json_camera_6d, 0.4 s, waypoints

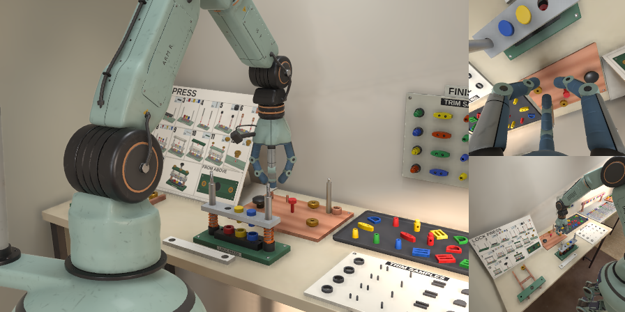R 90 53 1412, 4 95 30, 9 -30 95, 28, tips 0 -22 146, 19 11 147, -19 11 147. Base. Camera 610, -3 -95 -30
{"arm": {"position": [0.090, 0.053, 1.412], "rotation": [-0.995, 0.011, 0.101, 0.093, -0.300, 0.949], "gripper": 0.028, "thumb": [0.000, -0.022, 0.146], "index": [0.019, 0.011, 0.147], "middle": [-0.019, 0.011, 0.147]}, "base": [0.000, 0.000, 0.000]}

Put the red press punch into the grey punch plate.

{"arm": {"position": [0.136, 0.065, 1.501], "rotation": [-0.831, -0.139, 0.539, 0.556, -0.264, 0.788], "gripper": 0.028, "thumb": [0.000, -0.021, 0.147], "index": [0.019, 0.010, 0.147], "middle": [-0.019, 0.010, 0.147]}, "base": [0.000, 0.000, 0.000]}
